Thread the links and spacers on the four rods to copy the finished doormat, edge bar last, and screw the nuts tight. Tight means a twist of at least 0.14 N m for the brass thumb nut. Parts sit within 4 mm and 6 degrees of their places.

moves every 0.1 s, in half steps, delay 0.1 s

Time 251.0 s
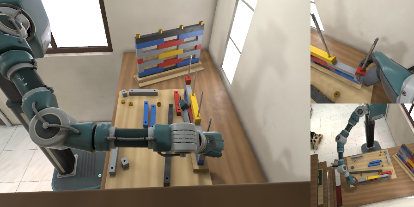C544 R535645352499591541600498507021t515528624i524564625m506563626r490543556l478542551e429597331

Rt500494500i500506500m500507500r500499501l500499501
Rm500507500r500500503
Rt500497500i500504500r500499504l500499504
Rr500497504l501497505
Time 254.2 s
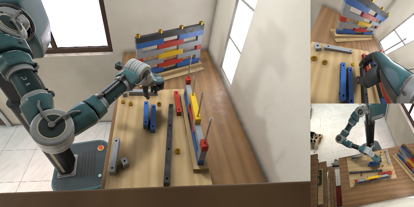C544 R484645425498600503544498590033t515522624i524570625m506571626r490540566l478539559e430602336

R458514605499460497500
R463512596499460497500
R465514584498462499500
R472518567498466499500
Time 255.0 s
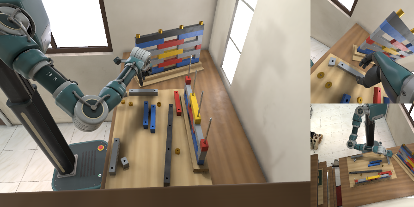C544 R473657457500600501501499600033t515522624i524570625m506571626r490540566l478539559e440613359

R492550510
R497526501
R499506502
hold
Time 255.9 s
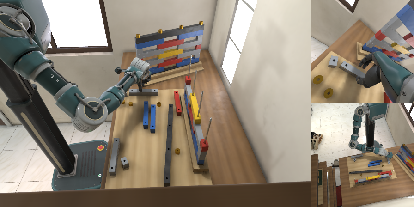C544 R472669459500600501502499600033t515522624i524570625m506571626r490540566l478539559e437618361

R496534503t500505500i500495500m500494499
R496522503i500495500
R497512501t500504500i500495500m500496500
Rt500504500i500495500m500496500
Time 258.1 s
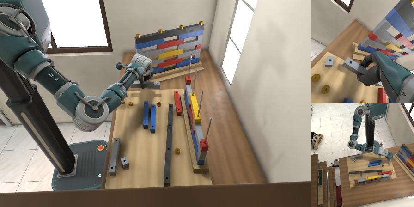C544 R476659456500600501513499599017t515530624i523562625m506562625r490541557l478542552e439613358

R541442479498540499500i499491497r500502499
R544442479498540499500
R544442479500538500500
R542442478500538500500
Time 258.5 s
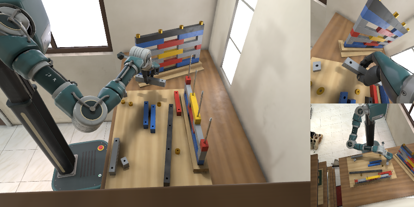C544 R485648452500600501540499592017t515530624i524562625m506562625r490543556l478542551e441609355

R542440478500540500500
R541440479498540499500
R541440479498538499500
R541440479500538500500
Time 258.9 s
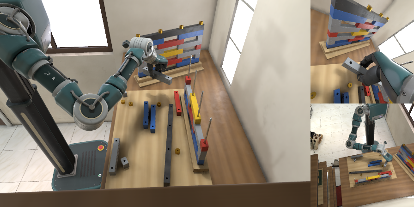C544 R494635447500600501564499577017t515530624i524562625m506562625r490543556l478542551e443606355

R541440479500540500500
R541440479498540499500
R541440479498538499500
R542440478498538499500
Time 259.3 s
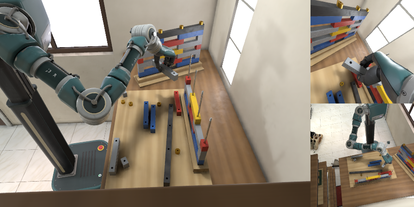C544 R503624442500600501583500556017t515530624i524562625m506562625r490543556l478542551e448601358

R541440479500540500500
R540442481500540500500
R537448482498540499500
R534454484498538499500
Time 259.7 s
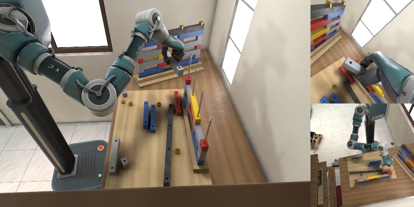C544 R512612437500600501595500531017t515530624i524562625m506562625r490543556l478542551e452596362

R531460485498536499500
R535460487500532500500
R548466488498524499500e520468522
R565474490e518466521
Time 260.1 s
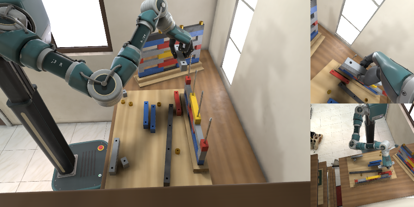C544 R519604434500600501600500506017t515530624i524562625m506562625r490543556l478542551e457590368

R565490495
R547506498
R524512502
R506506501501500498500
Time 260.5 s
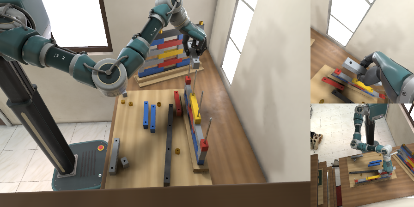C544 R531603433499600500600501504017t515530624i524562625m506562625r490543556l478542551e459587371

hold
R496500503
hold
R498504504498500499500
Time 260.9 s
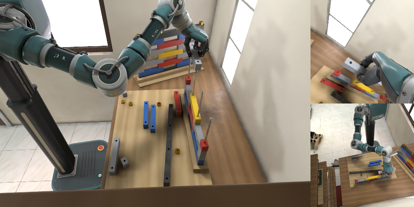C544 R532603433500600501600500504017t515530624i524562625m506562625r490543556l478542551e458588371

R498510504496502498500
R498514504
R496514503498502499500
R496514503
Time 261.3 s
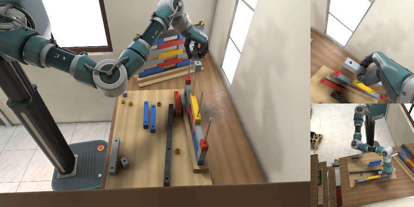C544 R532606433501600499600499503017t515530624i524562625m506562625r490543556l478542551e458589372

R496514503
R496516503
R497516501
R497512501
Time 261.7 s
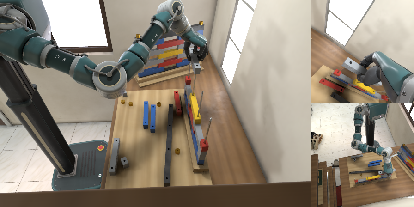C544 R532609433501600499600499502017t515530624i524562625m506562625r490543556l478542551e457591371

R497504501
hold
hold
hold
hold
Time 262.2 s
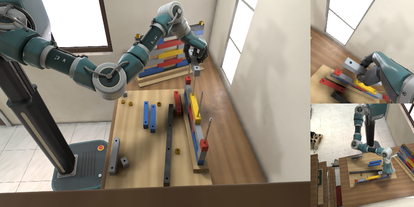C544 R532611433501600499600499502017t515530624i524562625m506562625r490543556l478542551e457591371

hold
R496496503
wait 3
R498514504
R498532504
R496554503
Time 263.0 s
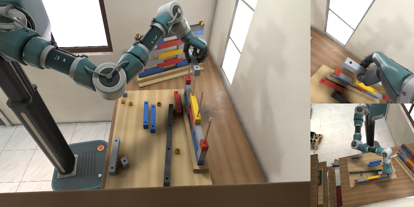C544 R532612433501600499600499502017t515530624i524562625m506562625r490543556l478542551e457592371

R497568501
R497578501
R497578501e486528497
R496570503
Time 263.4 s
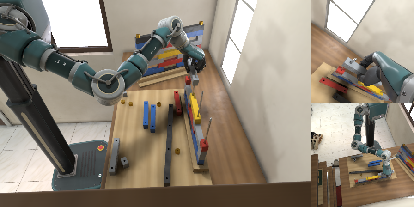C544 R532627433500600499600500502017t515530624i524562625m506562625r490543556l478542551e454599371

R497556501
R497538501
R497524501t502513496i499493498m500494497
R496512503t501504499i500498499m500498499
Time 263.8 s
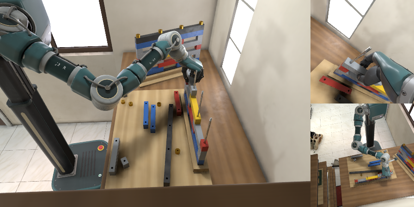C544 R532638433501600499600499502017t515530624i524562625m506562625r490543556l478542551e452602371

Rt500499500i500501500m500501500
Rt500499500i500501500
R497500501t500499500i500502500m500502500
Rt500498500i500502500m500502500
Rt500495500i500507500m500506500r500499501l500499501
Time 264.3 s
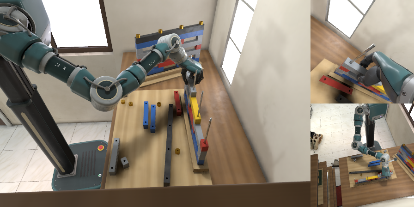C544 R532639433501600499600499502022t515527624i524564625m506564625r490543556l478542551e452603371

Rt500494500m500506500r500499502l500500503
Rt500497500r500498506l500499504
Rr500499504
Rl501498504e500506509
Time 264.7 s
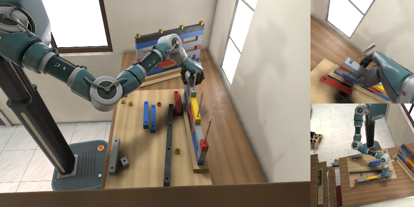C544 R532639433501600499600499502033t515522624i524570625m506570625r490541560l478541555e452603371

R498498504r500498503e491524520
Rr500498503l501499503e483542534
Rr500499503e480548539
Re480544541
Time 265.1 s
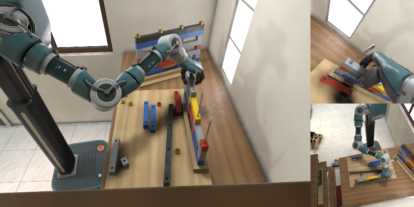C544 R532639433501600500600499502033t515523624i524570625m506571625r490539564l479539558e449610376

Rr500501501l500500501e478540545
Rr500501501e477536549
Rr500501501e481530547
hold
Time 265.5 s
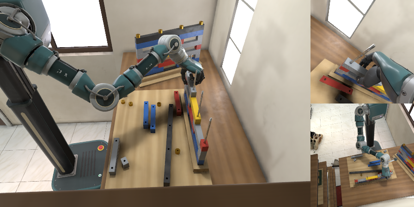C544 R532639433501600500600499502033t515523624i524570625m506571625r490540565l479539560e444617385

Rr500500501
hold
R497498501
hold
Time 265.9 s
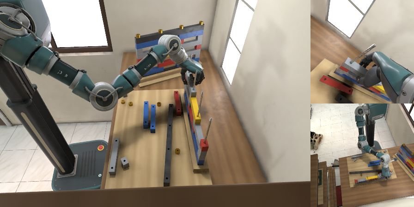C544 R532639433501600499600499502033t515523624i524570625m506571625r490540566l479539560e444618386

R496492503
R497474505
R490456506500498500500
R465450506502498501500
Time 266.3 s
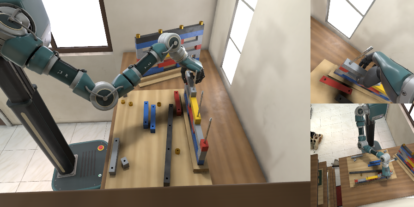C544 R532634434501600499600499502033t515523624i524570625m506571625r490540566l479539560e445617386

R436454501
R408470493
R397488480
R399506460
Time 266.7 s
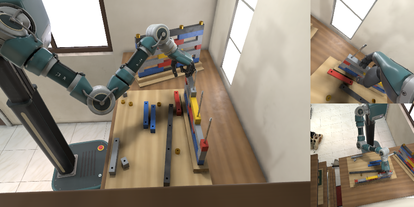C544 R515628432501600500600499503033t515523624i524570625m506571625r490540566l479539560e439622381

R408516440
R417522427
R423524421
R425524417
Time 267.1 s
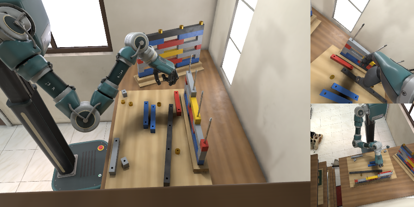C544 R498632418501600500600499503033t515523624i524570625m506571625r490540566l479539560e425629366

R424526419
R425524420
R425524420
R426524418
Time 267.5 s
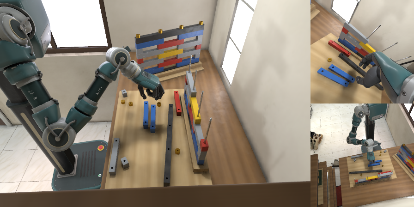C544 R483637401501600500600499503033t515523624i524570625m506571625r490540566l479539560e407631350

R426526418
R431528418
R434528418
R435530414
